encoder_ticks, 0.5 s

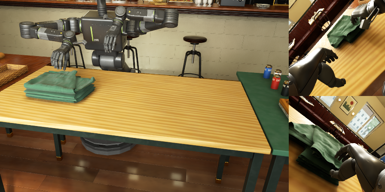R joints 102 39 -96 127 25 -86 94, 541 -97 864, 42 0 -91, 91 0 42, 40, tips 15 19 125, 21 75 126, 4 75 125, -12 75 121, -28 77 109. L joints 133 57 -92 141 85 -80 71, 379 148 953, 0 0 -100, -96 26 0, 69, tips 15 -5 124, 21 -89 126, 4 -89 125, -12 -89 121, -28 -92 108. Torso joints 159. Base. Camera 1833 603 1339, -90 -15 -42, -17 98 2
3209,2490,950,3494,2327,1067,3118,40,15,19,125,21,75,126,4,75,125,-12,75,121,-28,77,109,3558,2700,1006,3655,3014,1143,2861,69,15,-5,124,21,-89,126,4,-89,125,-12,-89,121,-28,-92,108,159,0,0,2048

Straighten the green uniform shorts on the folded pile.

3277,2513,1005,3458,2521,1093,3034,40,15,20,125,21,75,126,5,74,125,-12,75,121,-28,77,109,3558,2700,1006,3655,3014,1143,2861,69,15,-5,124,21,-88,125,4,-88,125,-12,-90,121,-28,-92,108,159,0,0,2048
